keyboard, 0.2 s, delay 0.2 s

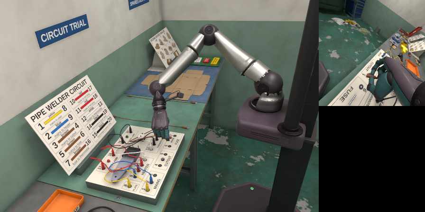R -10 712 930, 14 99 -6, -8 -5 -100, 0, tips 18 35 106, 20 55 108, 6 45 63, -11 42 56, -22 41 51. Base. Camera 1591, -3 50 87, 100 7 0

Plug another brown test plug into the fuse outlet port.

> d1 r9 w9 k1 e1 j8
